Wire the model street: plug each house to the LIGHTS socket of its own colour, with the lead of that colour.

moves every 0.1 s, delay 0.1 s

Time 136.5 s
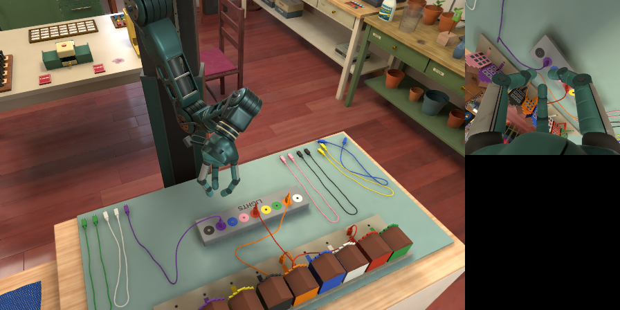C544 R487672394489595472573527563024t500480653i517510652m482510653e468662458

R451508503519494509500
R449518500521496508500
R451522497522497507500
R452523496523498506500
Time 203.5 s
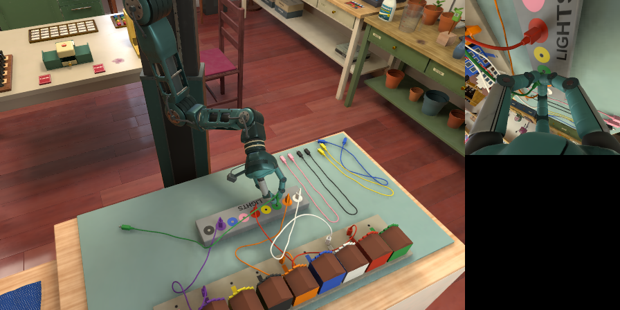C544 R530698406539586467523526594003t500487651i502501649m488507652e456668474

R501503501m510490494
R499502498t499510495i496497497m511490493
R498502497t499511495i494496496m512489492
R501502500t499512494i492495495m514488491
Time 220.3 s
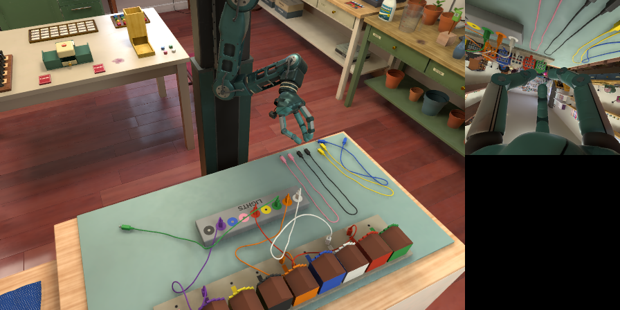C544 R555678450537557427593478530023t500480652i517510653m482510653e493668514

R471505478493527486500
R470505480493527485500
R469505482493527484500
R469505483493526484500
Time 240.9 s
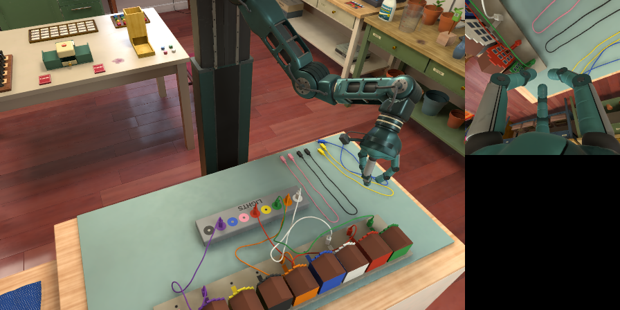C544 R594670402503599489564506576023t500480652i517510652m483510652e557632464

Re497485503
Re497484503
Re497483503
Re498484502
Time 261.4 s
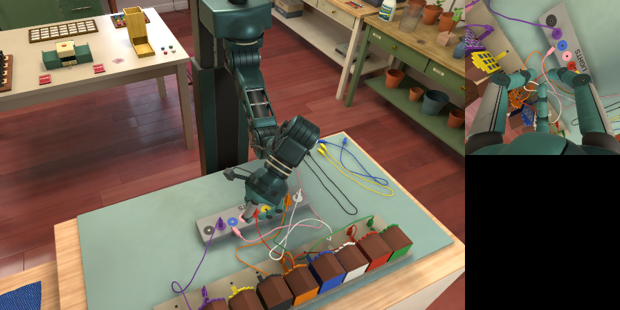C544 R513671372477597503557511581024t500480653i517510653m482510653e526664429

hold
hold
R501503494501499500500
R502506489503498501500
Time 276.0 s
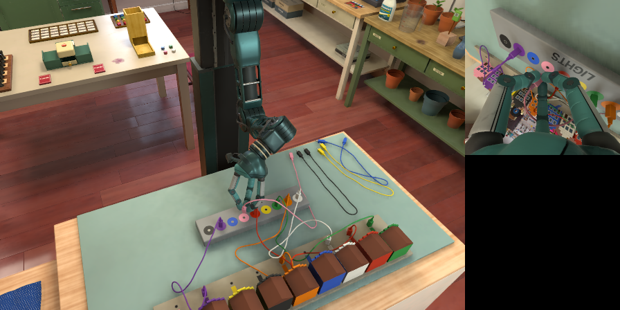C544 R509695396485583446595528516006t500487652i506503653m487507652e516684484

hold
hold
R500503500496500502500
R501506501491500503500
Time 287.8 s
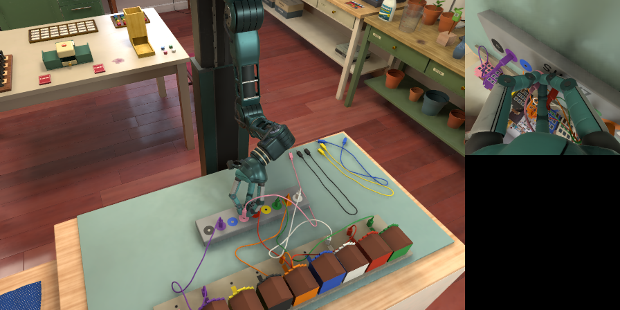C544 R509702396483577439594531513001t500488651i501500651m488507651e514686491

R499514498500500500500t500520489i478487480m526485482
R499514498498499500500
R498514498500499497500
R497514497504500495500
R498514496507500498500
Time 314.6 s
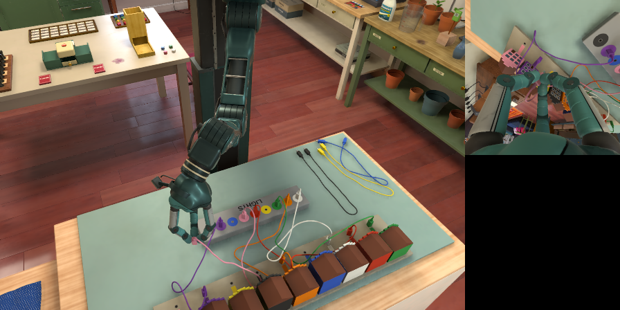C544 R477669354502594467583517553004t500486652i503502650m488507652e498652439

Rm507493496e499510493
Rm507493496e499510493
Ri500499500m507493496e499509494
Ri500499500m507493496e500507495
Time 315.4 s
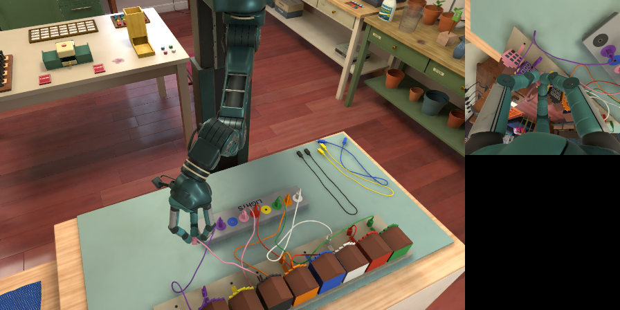C544 R477669355502594467583517553004t500486652i503502650m488507653e497659434

Ri500499499m507493495e500503498
Ri500499500m507493496
Ri500499500m506493496
R500500500i500499500m506493496
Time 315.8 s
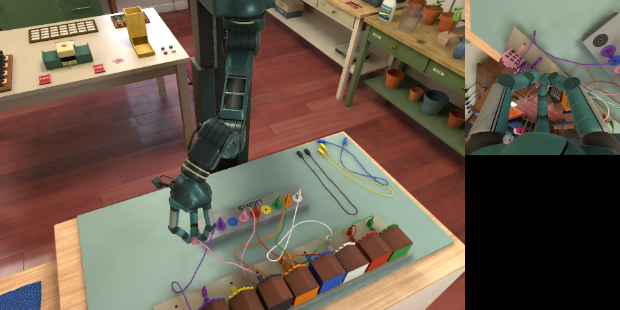C544 R477669355502594467583517553004t500486652i503502650m488507652e497661433

Ri500499500m507493496
Ri500499500m507493496
Ri500499500m507493496
Ri500499500m507493496
Ri500499500m507493496
R494500497499500500500i500499500m507493496
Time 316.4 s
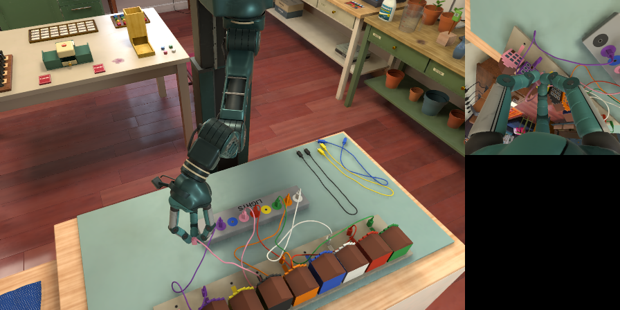C544 R477669355502594467583517553004t500486652i503502650m488507653e497660433

R486501492i500499500m507493496
R480502481496500500500i500499500m507493496
R477503470494500500500i500499500m507493496
R479507460492500500500t500507497i499499499m507492495
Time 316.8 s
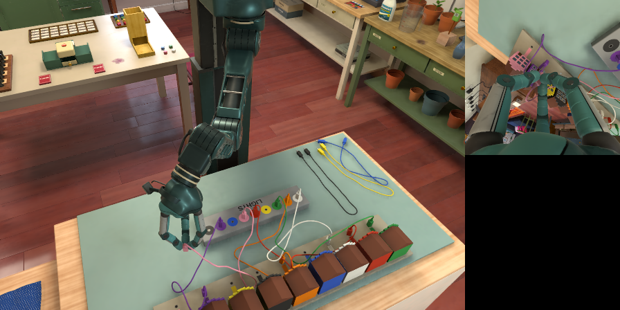C544 R471670349502593464583518553004t500486652i503502650m488507653e494658432

R483512455490500499500t500508496i498498498m508492494
R490527465490500499500i497497498m509491494
R496542481490501500500t500509496i497497498m509491494
R499549494491501500500i497497498m509491494
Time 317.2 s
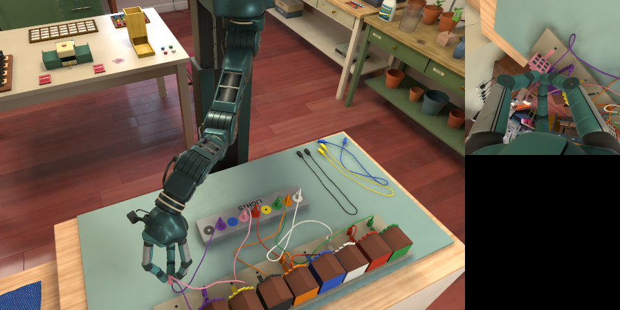C544 R465678333504588453583523550003t500486652i503501650m488507652e491651430

R500546500492500500500i497497498m509491494
R500535502494500500500t500506497i501499500m506493495
R500526502i501500500m506493495
R500516500498500500500i501500501m506492496
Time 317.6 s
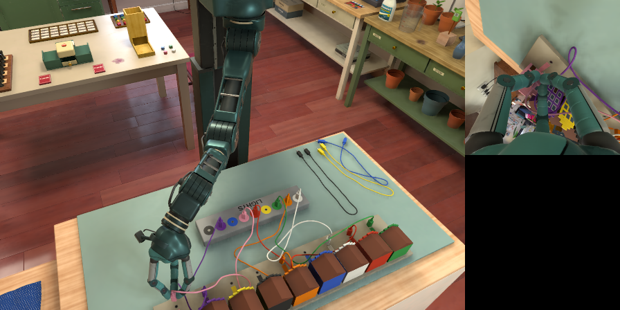C544 R465695332503583445583528547004t500486652i503502650m488507652e491664436

R500510500i500499500m506492496
R500505500i500499500m506492496
Ri500499500m507492496
Ri500499500m507492496
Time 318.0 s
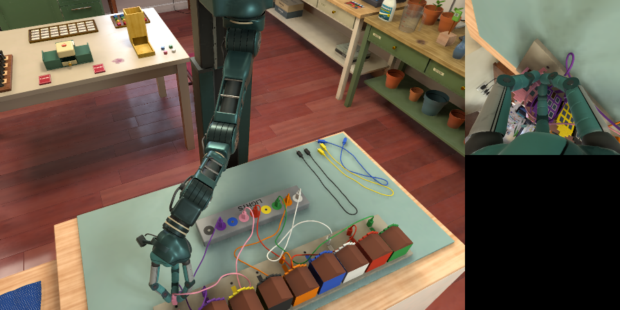C544 R465699332504583444583528547004t500486652i503502650m488507652e492666437

Ri500499500m507492496
Rt500507496i499498499m507492495
R500502500502500500500t499510495i496496497m510490493
R500504501505500500500i495496497m511489493
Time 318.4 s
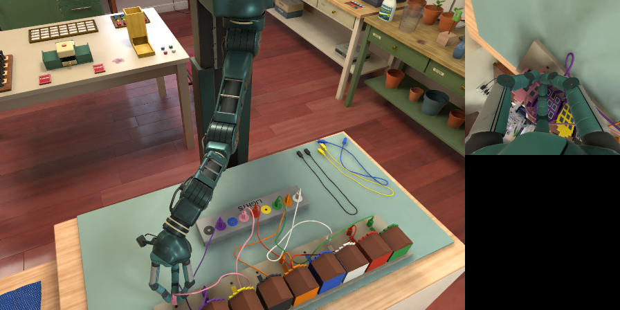C544 R465699332504583444583528547004t500486652i503502650m488507652e492666437

R501505501506500499500i496496497m511489493
R501505500505500499500t500509496i493496495m512493493
R500505500504500500500
R500505500
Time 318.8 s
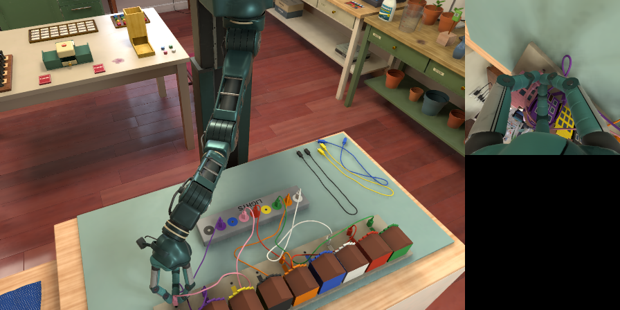C544 R465701333504587450584524549003t500487652i502501649m488507652e491662435

R501504501
R502503501
R500503500
R497503499t500511495i492495495m514492492
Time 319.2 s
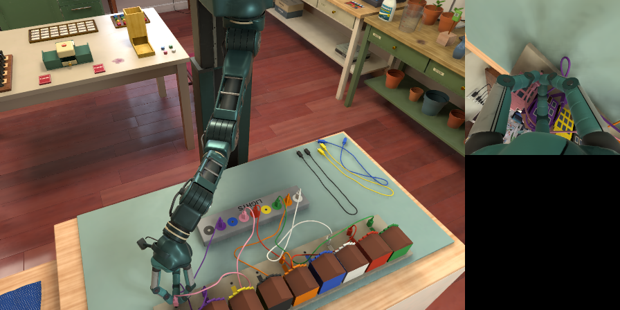C544 R466702333504587451584524549002t500486652i501501649m488507652e491661434

R498503500t500512494i491495494m516491491
R502503500t500513493i489494492m517490489
R502503499
R499504498
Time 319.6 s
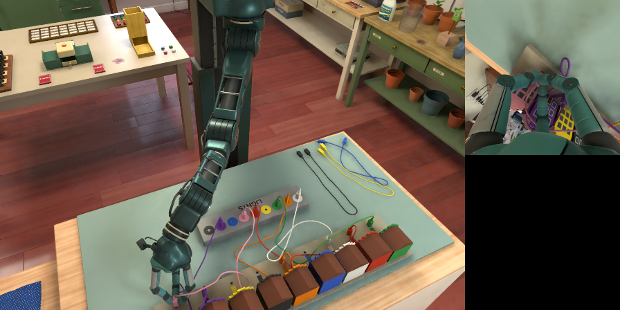C544 R465702333504587451584524549002t500487652i501501649m488507652e491661434

R499505498
R500506499
hold
hold
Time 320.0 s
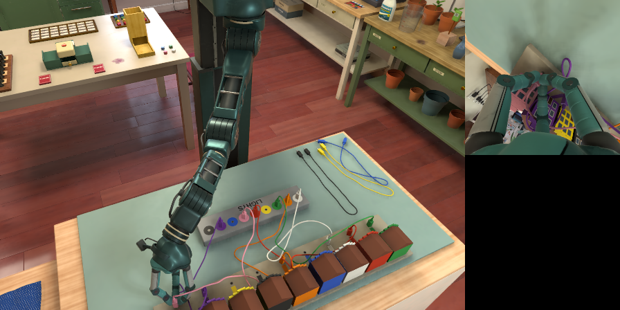C544 R465703332504587451584524549002t500487652i501501649m488507652e491660434

R500506499
R500508499500500499500t500518491i484491488m523487485
R500511500499500499500t500519489i483490486m524486483
R501513500498500500500
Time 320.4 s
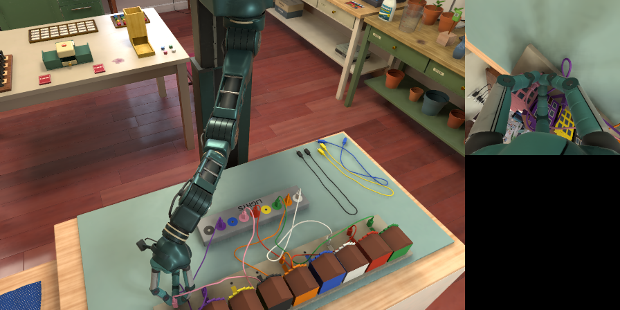C544 R465703332504587450584524549001t500487652i501500648m489507652e491660434

R501514499498500499500
R500513497501499497500
R499513496505500495500
R500512496507500499500
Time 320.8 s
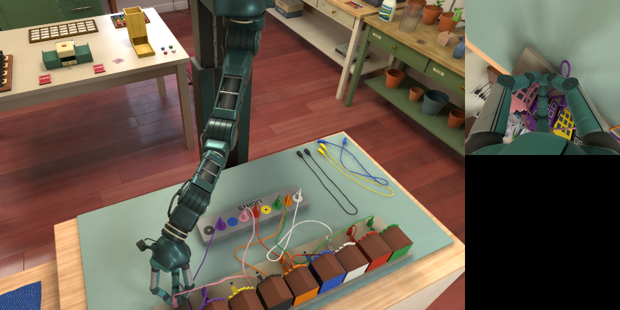C544 R465704333507585448584523549001t500487651i501500648m489507651e491663435

R502513496506500504500
R504514497502500506500
R504515499499500506500
R502515499499500501500
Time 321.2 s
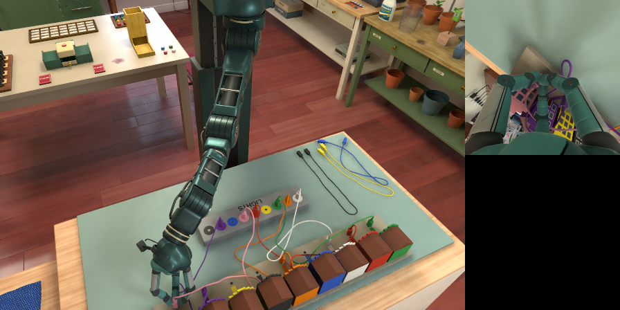C544 R465704332502587451583526550001t500487651i501500648m489507651e491658432

R500514498501500496500
R500514498
hold
R501514498
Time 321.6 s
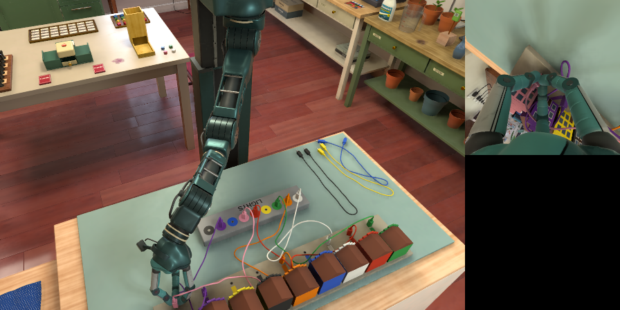C544 R465704333504586450583525549001t500487651i501500648m489507651e491660434

hold
R501513498
R501506498
R501498498
R501497498
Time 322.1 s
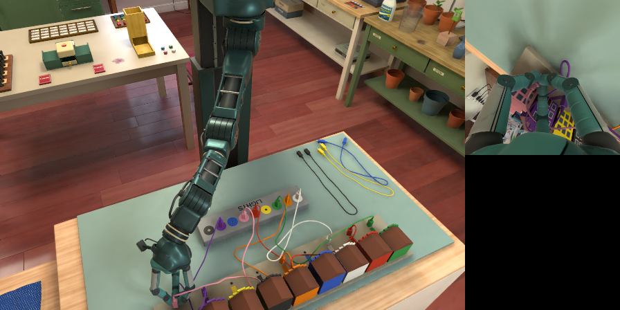C544 R465704333504587451583524550001t500487651i501500648m489507651e491660434

hold
hold
hold
Rt500517491i485491488m522487485
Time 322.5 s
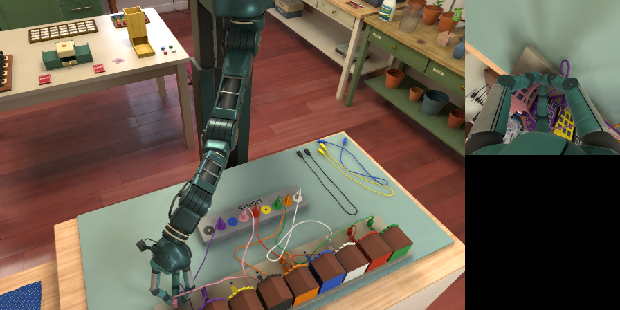C544 R465703332504587452583524550001t500487651i501500648m489507652e491660434

R500500500t500508495i496498495m513493492
R500500500t500497500i510506502m500500499
Rt500493501i516510504m494503501
R500499500t500493501i518511506m493504501
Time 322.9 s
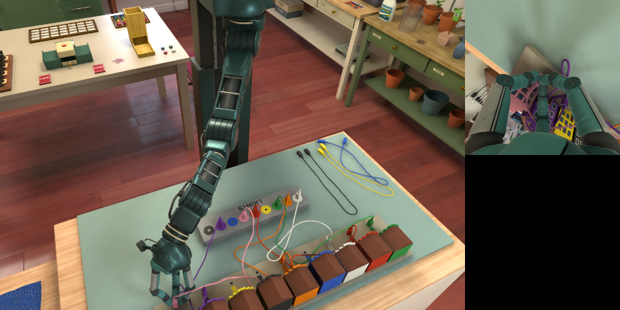C544 R465703332504587451583524550006t500485652i504502648m488507652e491660434

R500498500t500494501i511506503m493504501
R500498500t500498500i504502501m497502500
hold
Rt500501500m501499500
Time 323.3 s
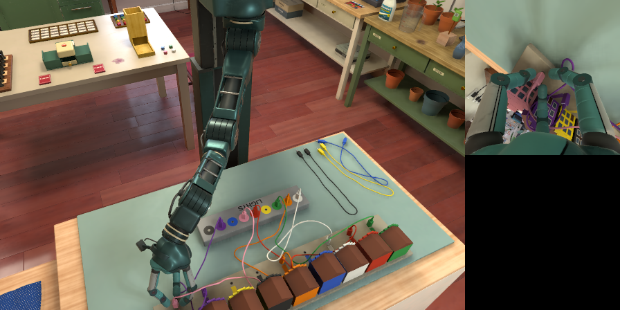C544 R465703332504587451583524550025t500479652i518510653m482511652e491660434

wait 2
R500500499497500501500
R501500498494501503500
R502500498
hold
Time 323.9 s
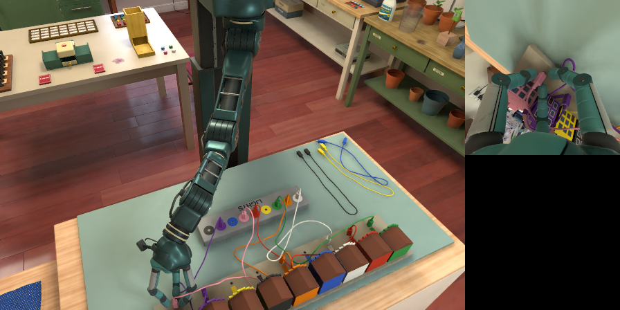C544 R465702332502585448583527548024t500480653i518510653m482510652e492663435

hold
hold
Rt500505500i496497500m504498500
hold
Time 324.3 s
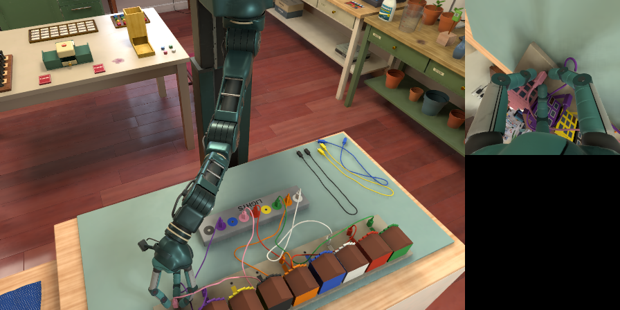C544 R466702331502585447583528548024t500480653i518510653m483510652e492664435

Rt500505500i495497500m504497500
Rt500505500i495497500m505497500
Rt500505500i495497500
Rt500500499i495497500m501500500
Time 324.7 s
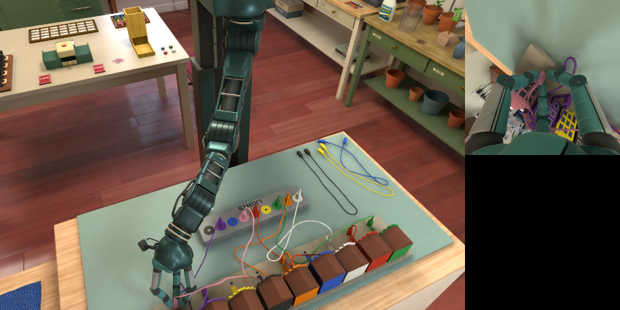C544 R466702331502585447583528548012t500485653i512507653m487508653e492664435

Rt500499499i495497500
Ri495497500
Ri495497499
Rt500505498i495497497m507496497
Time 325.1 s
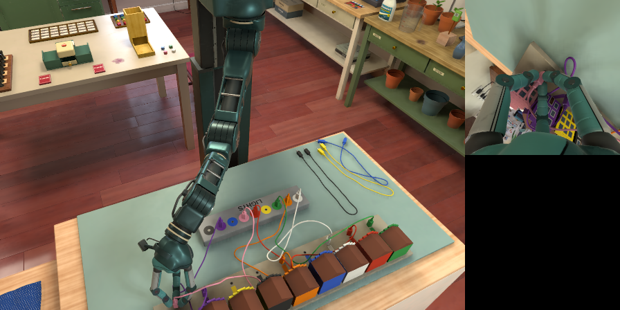C544 R466702331502585447583528548010t500484653i507504653m487508653e492664435

Rt500509496i491495493m512493494
Rt500512494i487492490m516491491
Rt500510496i489494493m513493493
Rt500508497i492495495m510494494
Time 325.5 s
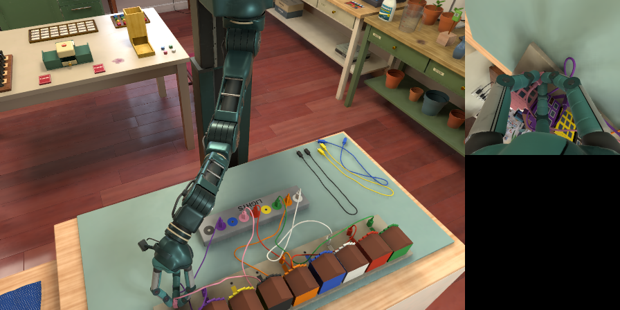C544 R466703332502585447583528548005t500486652i505503651m489507653e492664435

hold
hold
hold
R500502500502500500500t500509496i490494494m513493493
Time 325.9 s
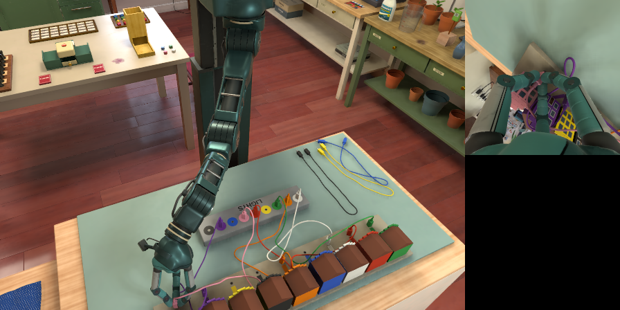C544 R466702331502585447583528548005t500486652i505503651m488507653e492664435

R500504500505500499500t500515492i484490488m519489488
R500506499507500499500t500516491i482489486m521488486
R500509500506500499500t500517490i481489485m523487484
R500511501503500499500t500519489i478488483m525486482
